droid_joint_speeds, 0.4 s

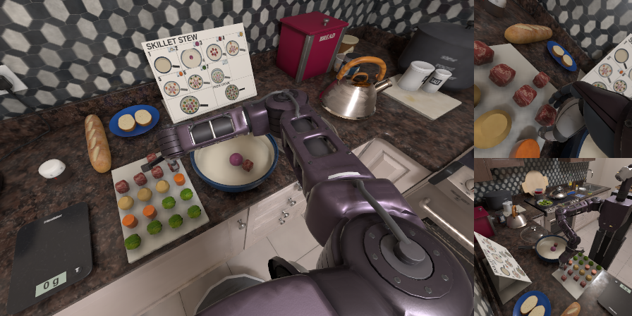R joints 79 30 -99 102 41 -69 81, 541 -39 44, 0 0 -100, 100 6 0, 44, tips 12 11 104, 20 67 105, 5 67 105, -9 34 55, -18 33 50. Torso joints 729. Base. Camera 117 -39 541, 54 -31 -79, -50 -87 0

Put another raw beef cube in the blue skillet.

[-0.01, 0.00, 0.00, 0.00, -0.01, 0.00, 0.00, 0.49, 0.000, 0.008, 0.000, 0.000, -0.006, 0.000, 0.000, -0.006, 0.000, 0.000, 0.000, 0.000, 0.000, 0.000, 0.000, 0.000, 0.000, 0.000, 0.000]
